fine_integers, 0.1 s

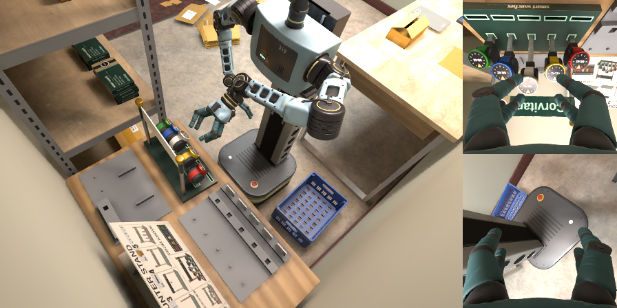R 62 -168 562, 6 61 -79, 63 -64 -45, 112, tips 19 -66 131, 19 66 131, -19 66 131, -19 -66 131. L 509 67 1039, 79 -4 -61, 5 100 0, 49, tips 19 33 131, 19 -33 131, -19 -32 131, -19 32 131. Base. Camera 860 562 1880, -39 -36 -85, -78 62 9
6245,-16824,56194,-23806,-8128,-3516,11170,1857,-6599,13110,1857,6592,13112,-1857,6589,13113,-1857,-6588,13114,50948,6733,103850,492,22313,-300,4892,1891,3261,13082,1857,-3251,13050,-1857,-3244,13075,-1857,3232,13093,0,0,0

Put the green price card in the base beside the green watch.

6277,-16824,56193,-23834,-8147,-3525,11170,1857,-6583,13117,1857,6567,13123,-1857,6567,13123,-1857,-6567,13123,49893,13444,100894,305,23657,-201,5037,1891,3322,13080,1857,-3353,13052,-1857,-3346,13076,-1857,3335,13094,17,0,0
